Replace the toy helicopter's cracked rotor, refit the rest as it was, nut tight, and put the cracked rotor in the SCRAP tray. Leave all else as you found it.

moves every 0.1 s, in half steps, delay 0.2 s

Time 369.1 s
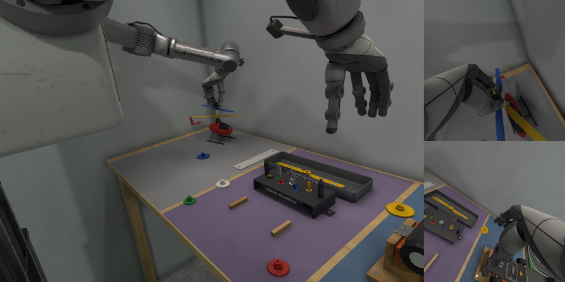C519 R556537367500600500583500555104t509490633i525612635m507613635r489613631e565479271 L497562544500600500573500432011t516464634i526438635m507436635r489457565e436489498

L497504497498612499500t501484495r500499498
L497504497498612499500t501484495r500499498e410472505
L497504497498612499500t501484495r500499499
L495504496498612499500t501484495r500499499
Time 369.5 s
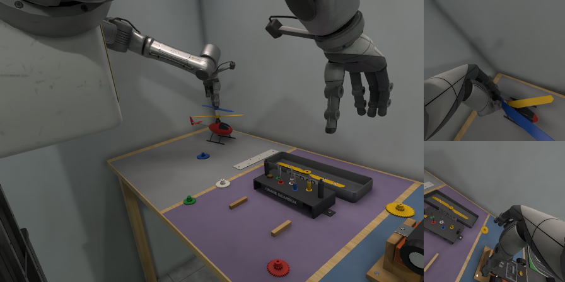C519 R556537367500600500583500555104t509490633i525612635m507613635r489613631e565479271 L497562544500600500511500401011t516464634i525438635m507437635r489455562e416482502

L495504496498608499500t501484495e459470500
L497504497498602499500t500487496i499506498m499506497e489454501
L497500497500568497500t500495498i500502499m500502499
L497498500t500501500i500499500m500500501
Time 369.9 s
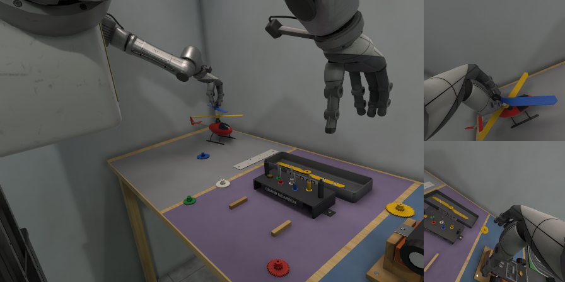C519 R556537367500600500583500555104t509490633i525612635m507613635r489613631e565479271 L497562544498600500435499424011t516464634i525438635m507437635r489454560e402475502

L497496500m501500500
L497494497498500499500t500501500m500499500
Li500499500
L500496497500496500500t500502500i500497500m500498500
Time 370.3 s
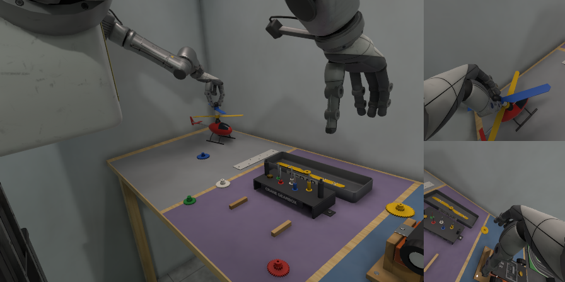C519 R556537367500600500583500555104t509490633i525612635m507613635r489613631e565479271 L497562544499600500415499447014t516466634i526436635m507435635r489454560e402470502

Re500502503 L500498497500460500500t499504500i500493500m500494500r500501503e497532500
L498498496500418500500t499504500r500502506
L498498499502396501500t500502500r500503507
L503496497503390500500r500501506
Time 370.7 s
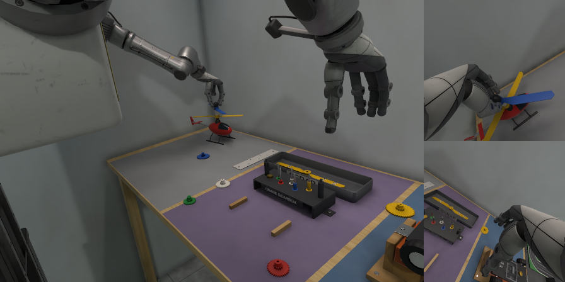C519 R556537367500600500583500555104t509490633i525612635m507613635r489613631e565479271 L497562544499600499428499431022t515469634i526431635m507431635r489455562e401472502

L503498497503390500500t500499500r500500505e580536501
L500498497502390501500
L500496497500390503500r500500502
L500498497500390503500e614528485
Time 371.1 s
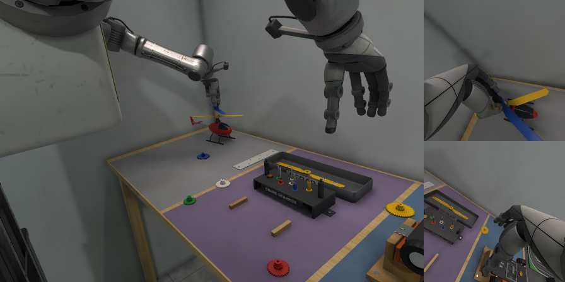C519 R556537367500600500583500555104t509490633i525612635m507613635r489613631e565479271 L497562545501600499500499400025t515470634i526429635m507428635r489456570e410481502

L501498496500392503500
L501496496502396504500
L499498494500430503500e580518478
L499498494500472503500
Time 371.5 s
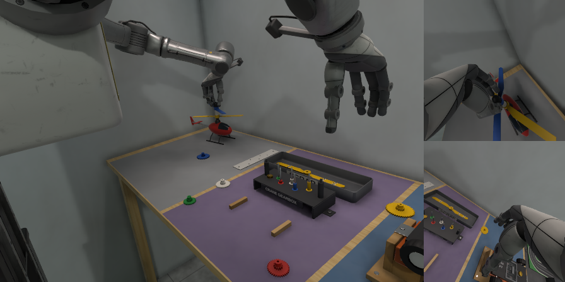C519 R556537367500600500583500555104t509490633i525612635m507613635r489613631e565478271 L497562545502600500572499431025t515470634i526429635m507428635r489456571e430487500

hold
hold
hold
hold
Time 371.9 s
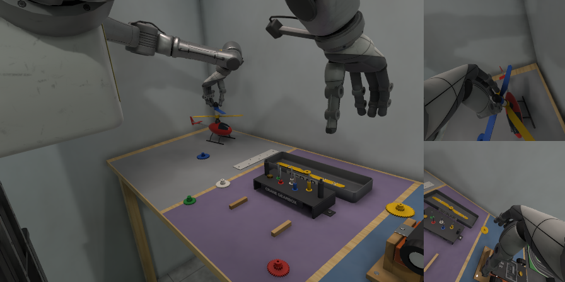C519 R556537367500600500583500555104t509490633i525612635m507613635r489613631e565479271 L497562544500600500586500448025t515470634i526429635m507428635r489456571e439488497

hold
L498496499i500501500m500502500
Lt501496500i500504500m500505500
Lm500505500
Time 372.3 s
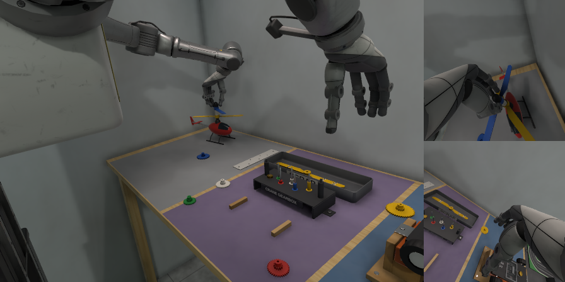C519 R556537367500600500583500555104t509490633i525612635m507613635r489613631e565479271 L497562544500600500585500448025t515470634i526429635m507428635r489456571e439489497

Li500504500m500505500
Lt500497500i500504500m500505500
Li500504500m500506499
Lt500502500i500505500m500500499
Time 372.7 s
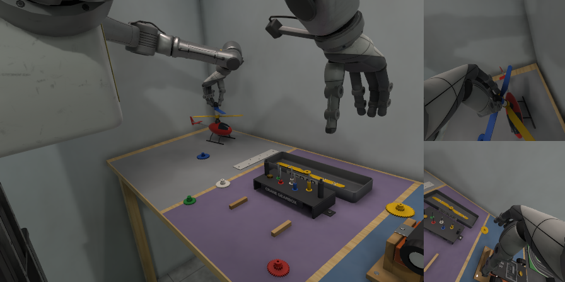C519 R556537367500600500583500555104t509490633i525612635m507613635r489613631e565479271 L497561544500600500585500448016t516466634i526434635m507434636r489456571e439488497

Lt500499500i499500500m499502499
Lt501492498i499502499m499504498r500500499
Lt501486496i499504498m499507498r500500497
Lt501489497m500505498
L497502497t501489497m500506498r500500497
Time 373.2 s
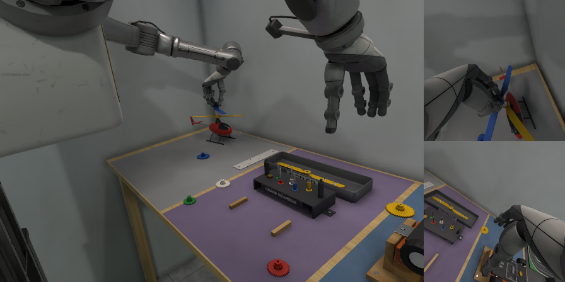C519 R556537367500600500583500555104t509490633i525612635m507613635r489613631e565479271 L497561544500600500585500448014t516466634i525436635m507436635r489456571e439488497

L497506497500508500500t501489497r500500497
L498506499500546500500t500489497r500500497
L498504499500588500500t501487496i499505498r500500497
L496504499498608499500t501486496i499506498m500506497r500499497
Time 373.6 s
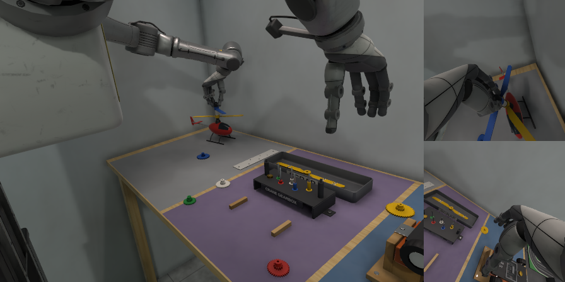C519 R556537367500600500583500555104t509490633i525612635m507613635r489613631e565479271 L497562544500600500584500446012t516465634i526437635m507437635r489456567e438489497

L496504499498612499500t501485495i499507498m500507497r500499497e405468517
L497502497498612499500t501485495r500499497
L497502497498612499500t500485495r500499498
L497504497498612499500t500485495i498506498e419472500
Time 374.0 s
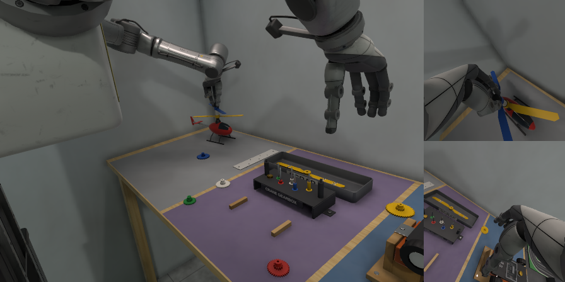C519 R556537367500600500583500555104t509490633i525612635m507613635r489613631e565479271 L497562544500600500537500407011t516464634i526437635m507438634r489456563e420483502

L497502497498612499500t500485495r500498499
L495502496497608497500t500485495
Re500502503 L497504495497602497500t500487496i499505498m500506498e490456499
L497500497500568497500t500495498i500502499m500502499r500501500
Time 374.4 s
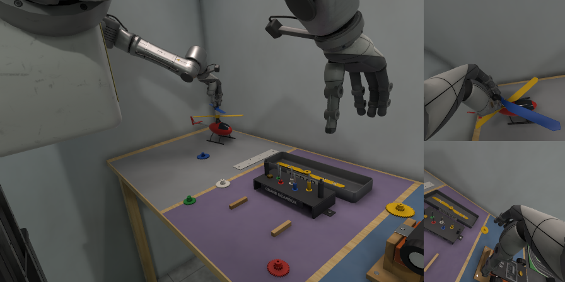C519 R556537367500600500583500555104t509490633i525612635m507613635r489613631e565479271 L497562544499600500457500410010t516464633i526437635m507438635r489454561e404476502

L498498499500528497500t500501500i501500500m500500501
L498496499i500499500m500499500
L497494497m500499500
L497494497t500500499i499499500m500499500
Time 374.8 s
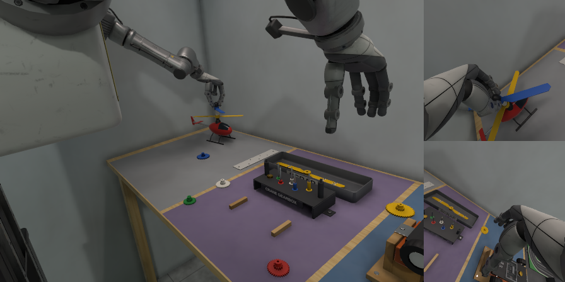C519 R556537367500600500583500555104t509490633i525612635m507613635r489613631e565479271 L497562544500600500413500450012t516465633i526437635m507437635r489454560e402470502

L498494499500498500500t500502500i499498500m500498500
L500498497500472500500t499504500i500496500m500496500
L498498496500436500500i500496500
L498498496502414501500m500496500r500501503e517532501
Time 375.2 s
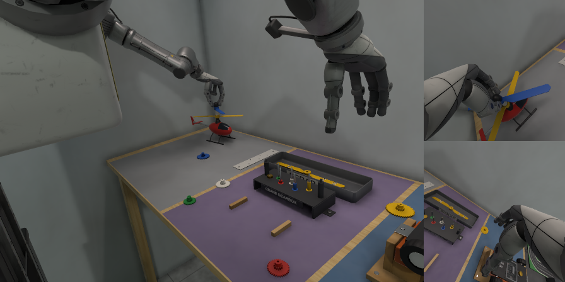C519 R556537367500600500583500555104t509490633i525612635m507613635r489613631e565479271 L497562544500600499414499450016t516467633i526434635m507435635r489454560e402469502

Re502492504 L501496498503408500500i500498500m500497500r500501506
L504496498503406500500r500501506
L501498498502406501500r500501506
L500500497502408501500m500499500r500501505
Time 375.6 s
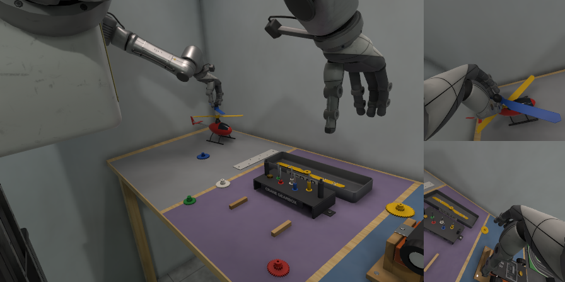C519 R556537367500600500583500555104t509490633i525612635m507613635r489613631e565478271 L497562544500600499446499416023t515470633i526430635m507431635r489455562e404475502

L501498496502406501500e590526495
L499498494500406503500
L501496496500408503500r500500501
L501498496499406502500
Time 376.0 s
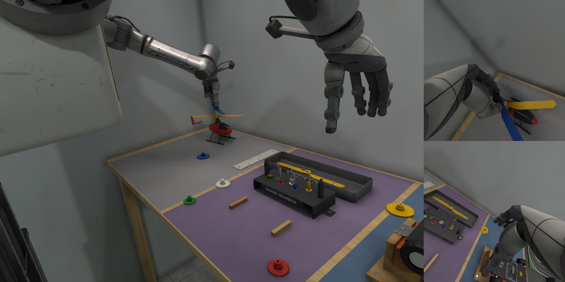C519 R556537367500600500583500555104t509490633i525612635m507613635r489613631e566477271 L497562545501600500513500401024t515470633i526430635m507429635r489456570e418481502

L500498497499408502500e599530475
L499498494500434503500
L499498494500472503500
hold
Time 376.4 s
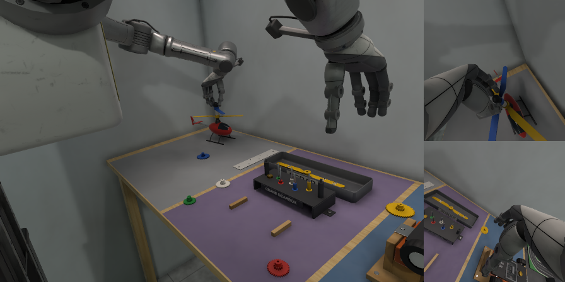C519 R556537367500600500583500555104t509490633i525612635m507613635r489613631e566477271 L497562545501600500579499439025t515470634i526429635m507429635r489456571e435487499

hold
L498496499500500500500
hold
hold
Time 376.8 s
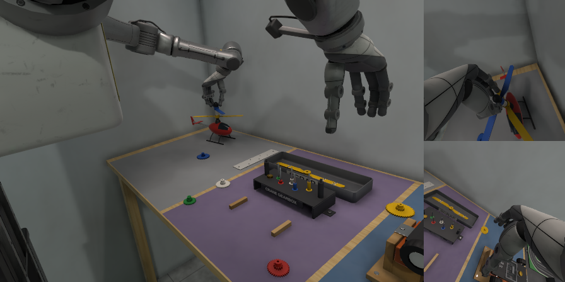C519 R556537367500600500583500555104t509490633i525612635m507613635r489613631e565477271 L497562544500600500586500449025t515470634i526429635m507429635r489456571e439488497

L501500498
L501500498i500501500m500502500
Lt500497500i500504500m500504500
Lm500504500
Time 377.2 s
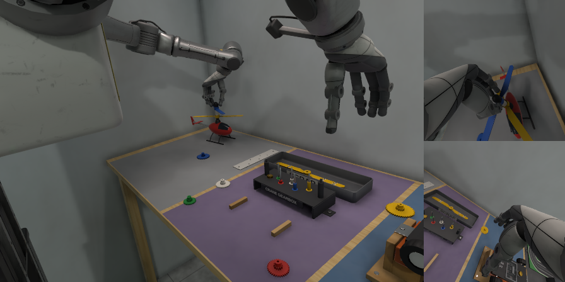C519 R556537367500600500583500555104t509490633i525612635m507613635r489613631e565477271 L497562544500600500586500449025t515470634i526429635m507429635r489456571e440488497

Lt500497501i500504500m500505500
Lt500498501i500504500m500505500
Lt500497500i500504500m500499500
Lt501495500i500504500
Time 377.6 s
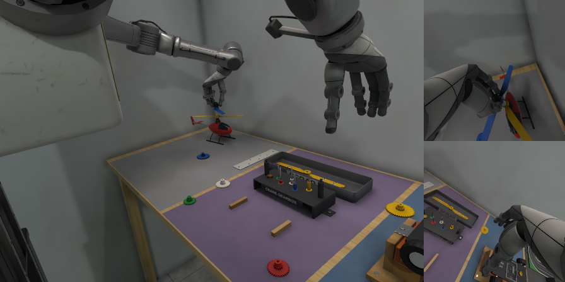C519 R556537367500600500583500555104t509490633i525612635m507613635r489613631e565477271 L498562544500600500586500449018t516467634i526434635m507433635r489456571e440488497

Lt500499500i500504500m500498500
Lt500499500i499500500m500501500
Lt501494498i499502499m500504499r500500499
L498498499t501487496i499505498m500506498r500500497
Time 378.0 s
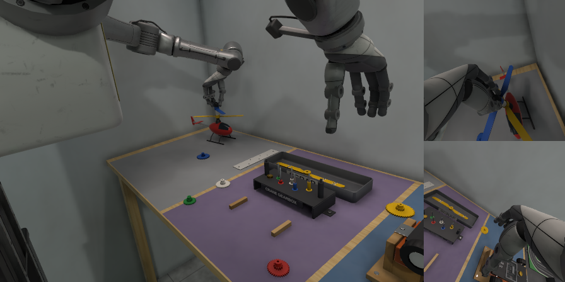C519 R556537367500600500583500555104t509490633i525612635m507613635r489613631e565477271 L498562544500600500586500449015t516465635i526437635m507432635r489456571e440488497

Lt501485495i499507497m499507497
Lt501489497i499505498m499505498r500500497
L498500499t501489497i499506498m500505498r500500497
L497502497500512500500t500489497r500500497
L497502497500548500500t500489497r500500497
L497502500500582500500t500488496m499506498r500499497e434478520
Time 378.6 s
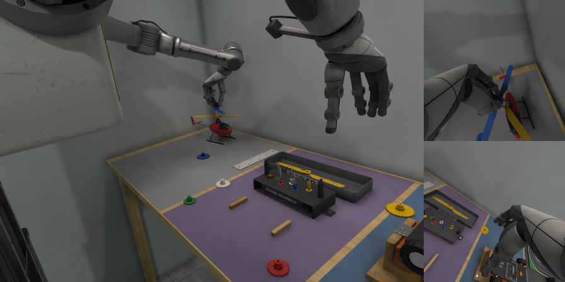C519 R556537367500600500583500555104t509490633i525612635m507613635r489613631e565477271 L498562544500600500586500449011t516463634i525438635m506434635r489456568e440488497

L496502499498596499500t501486496i498507498m499507498r500499497
L496502499498598499500t501484495i498508498r500499497
L496502499498598499500t501484495m500507497e417474512
L497502497500588500500t501484495r500499498
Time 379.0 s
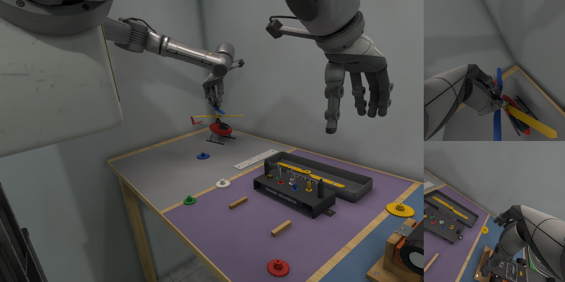C519 R556537367500600500583500555104t509490633i525612635m507613635r489613631e565477271 L498562544500600500558501419011t516463634i526438635m506435635r489456563e428484501

L497502497501552498500t501484495i499507497
Lt500484495r500499499
Lt500484495
L498502499498500499500t500484494
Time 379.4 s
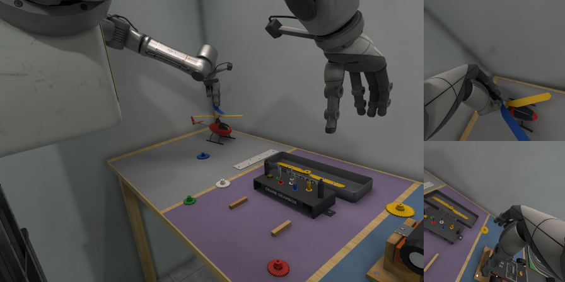C519 R556537367500600500583500555104t509490633i525612635m507613635r489613631e565477271 L498562544499600501496501400010t516463634i525439635m506435635r489454560e414479502

Lt500484495
Lt500484495
Lt500484495
L498502499500510500500t500484495
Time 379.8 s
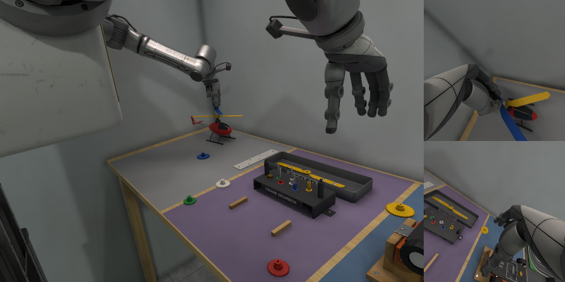C519 R556537367500600500583500555104t509490633i525612635m507613635r489613631e566478271 L498562544500600500495500400010t516463634i526439635m506435635r489454560e413479502

L498502499500540500500t500484495
L497502497500556500500t500484495
L496500499500538500500t499485495
Lt499485495
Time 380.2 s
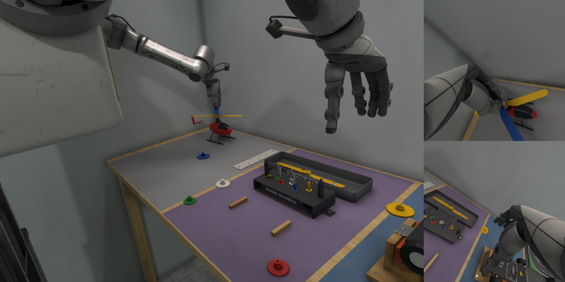C519 R556537367500600500583500555104t509490633i525612635m507613635r489613631e566477271 L498562544500600500482500402009t516463634i526440635m506435635r489454560e410479502

Lt499486495m500508497
Lt499486495
L498500499498510499500t499486495
L497500497498540499500t499486495e484490500
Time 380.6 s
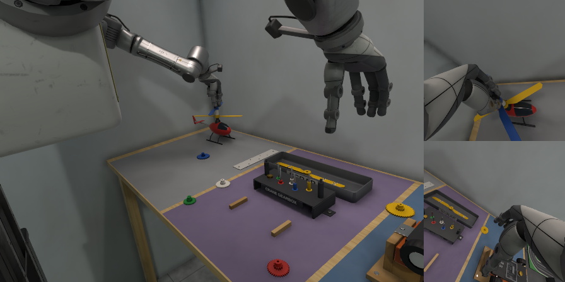C519 R556537367500600500583500555104t509490633i525612635m507613635r489613631e566477271 L498562544500600500466500406009t516462634i526440635m506434635r489454560e407478502

L497500497500558500500t499486495
L496500499501538498500t498486495
Lt498486495
Lt498486496
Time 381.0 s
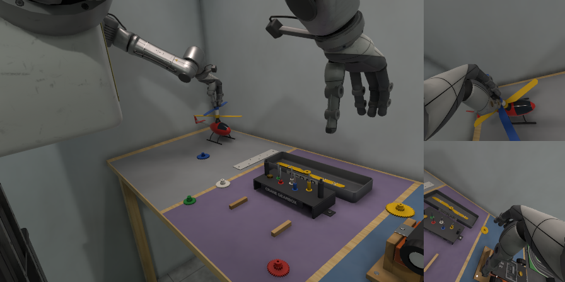C519 R556537367500600500583500555104t509490633i525612635m507613635r489613631e566477271 L498562544500600500449500414009t517462634i526440635m506434635r489454560e403475502

Lt498486496
Lt498486495
Lt499491497i499503499m500505498
L498498499t500498500i500501500m500501500
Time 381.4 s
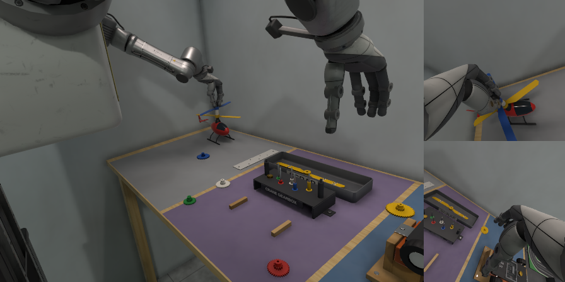C519 R556537367500600500583500555104t509490633i525612635m507613635r489613631e566477271 L498562544500600500440500420009t516462634i525440635m506434635r489454560e402475502

L500496497t500501500i500499500m500499500
L500496497500502500500
L498494499t500501500i500499500
L498494499500500500500i500499500m500499500
L498494499t500503500i500496500m500496500
L500492497t499508499i500490500m500492499r500502504
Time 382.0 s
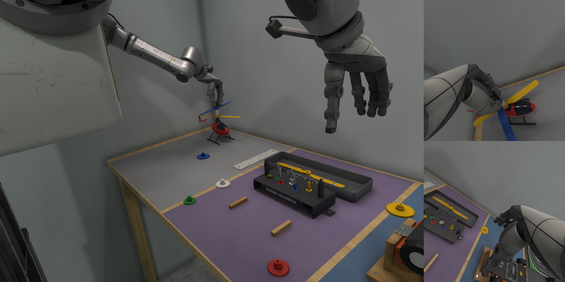C519 R556537367500600500583500555104t509490633i525612635m507613635r489613631e566477271 L498562544500600500439500420013t516464634i526438635m506432635r489454560e402475502

L497492497t499508500i500490501m500494500r500503507
L497494497i500492500r500502508
Li500496500m501500500r500501506
Lr500500504
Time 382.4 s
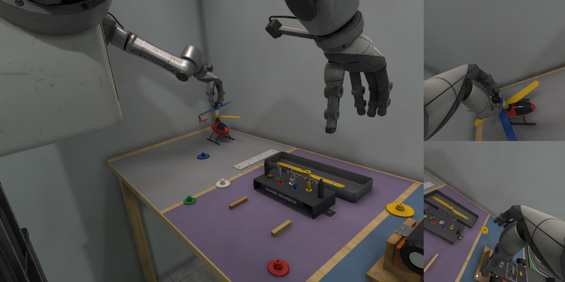C519 R556537367500600500583500555104t509490633i525612635m507613635r489613631e566477271 L498561544500600500440500420027t515471634i526430635m506426635r489456564e402474502

Lm500501500
hold
Lr500500501
L500496497
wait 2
L497502500
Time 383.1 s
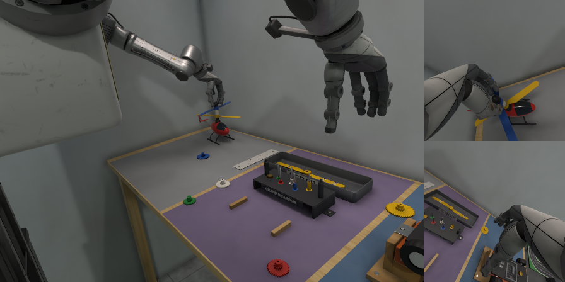C519 R556537367500600500583500555104t509490633i525612635m507613635r489613631e566477271 L498561544500600500440500420031t515473634i526426635m506426635r489457571e402474502

L496506502500494500500
L496504502500460500500e524512502
L498500499500430500500t500498500m500501500
L501498496502446501500t501495500i500504500m500505500
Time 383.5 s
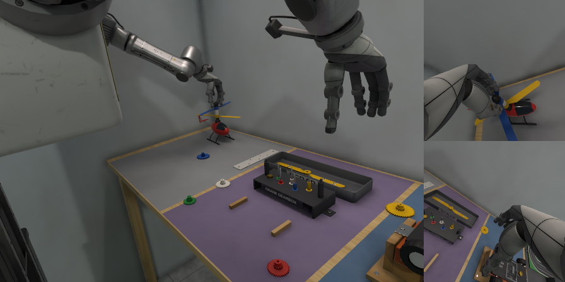C519 R556537367500600500583500555104t509490633i525612635m507613635r489613631e566477271 L497562545500600500444500417031t515473634i526426635m506426635r489457571e402475502

L501496496502478501500
Lt501496500i500504500m500505500
Lt501496500i500504500m500505500
Li500504500m500505500
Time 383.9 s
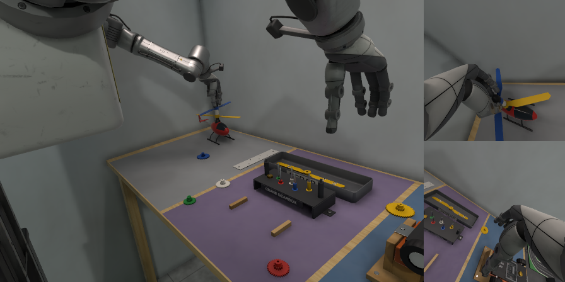C519 R556537367500600500583500555104t509490633i525612635m507613635r489613631e566478271 L497562545500600500472500404023t515469634i526429635m506431635r489457571e407477502

Lt501496500i500504500m500505500
Lt501496500i500504500m500499500
Lt500501500i500504500
Li500504500
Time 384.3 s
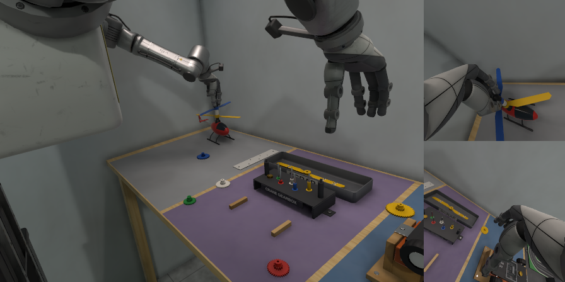C519 R556537367500600500583500555104t509490633i525612635m507613635r489613631e566478271 L497562545500600500472500404015t516465634i526434635m506435636r489457571e407477502

Lt501494499i499501500m500504499
Lt502482495i498506498m500509497r500500497
L498500499t502481494i498507497m500509496
L498506499t502480493i499509496m500510496r500500497
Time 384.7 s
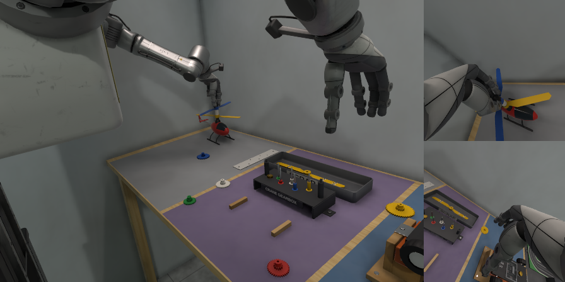C519 R556537367500600500583500555104t509490633i525612635m507613635r489613631e566478271 L497562545500600500472500404013t516464634i525436635m506434635r489457571e407477502

L498512499500504500500t502479492i499510496r500500497
L498512499500526500500t502478491i498510496m499510495r500500497
L498512499499550502500t502475490i498511496m499512495r500500497
L498510499497562500500t502472488i497513495m499513494r500499497e480484499
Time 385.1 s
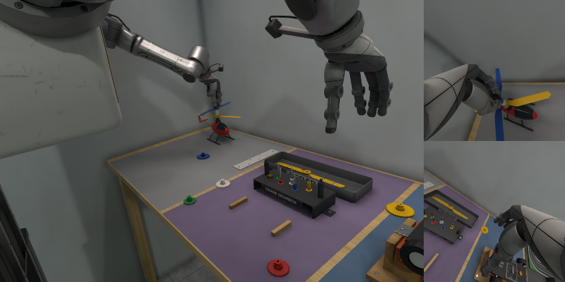C519 R556537367500600500583500555104t509490633i525612635m507613635r489613631e566478271 L497562545500600501469501405010t516462634i526438635m507436634r489457567e407478502

L496510499498562499500t502472488m500512495r500499497
L498510499498562499500t502472488r500499497
L498508499500560500500t502472488
L498508499500538500500t502472488r500499498
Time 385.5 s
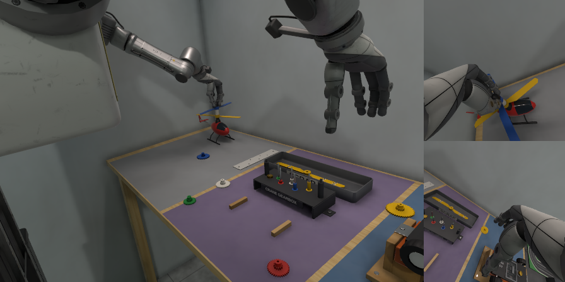C519 R556537367500600500583500555104t509490633i525612635m507613635r489613631e566477271 L497562545500600500432500427009t517462633i525437635m505437633r489456563e403474502

L497508500500516500500t502472488
L496508499t501473488i499510496r500498499
Lt501473488
Lt501473488i498509496
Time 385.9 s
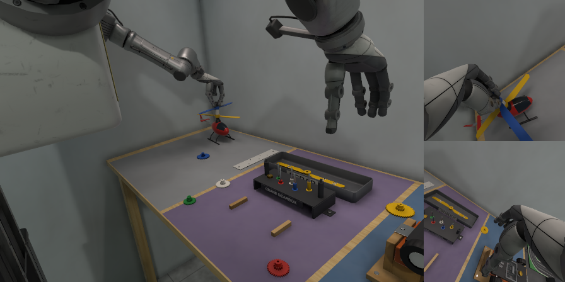C519 R556537367500600500583500555104t509490633i525612635m507613635r489613631e566478271 L498562545500600501417500445007t517461633i525440634m505435634r489455560e402471502

Lt500480492i498506497m500510496
L497502500t500493498i499502499m500504499
L497496500t500501500i501500500m500500501
L497494500i500499500m501500500
Lt500500499i500499500m500499500
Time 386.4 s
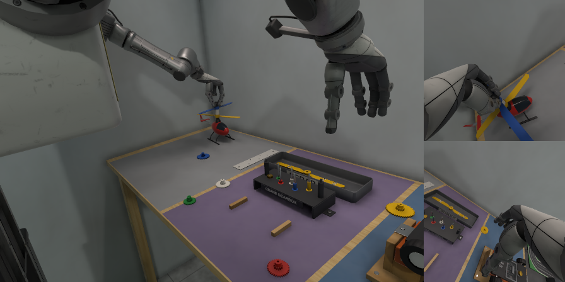C519 R556537367500600500583500555104t509490633i525612635m507613635r489613631e566477271 L497562545500600501417501445007t517461633i525440634m505435634r489453560e402471502

L497494497t500500499i500499500
L498492496t500502500i500497500m500498500
L498492496t499507501i500490501m501493500r500502503
L500492497t498510501i500488501m501490500r500503507
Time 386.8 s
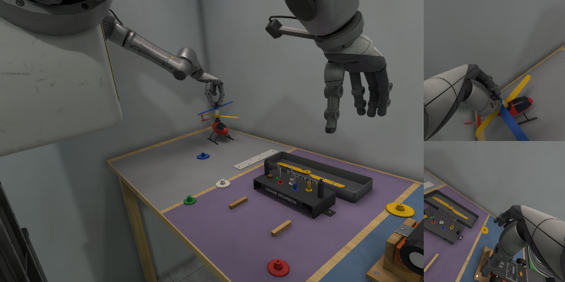C519 R556537367500600500583500555104t509490633i525612635m507613635r489613631e566477271 L497562545500600500417500445012t516464633i526438634m505433635r489453560e402470502

L500494497t499507501i500492501m501493501r500503507
Lm501498500r500501506
Li500499500m501502500r500500504
Lr500500503
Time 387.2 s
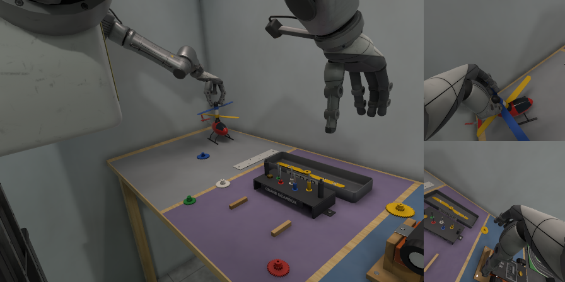C519 R556537367500600500583500555104t509490633i525612635m507613635r489613631e566477271 L497561545500600500417500445031t515472634i526427635m506423635r489456566e402470502

hold
L497502500r500500501
L496504505500494500500
L497504503500468500500
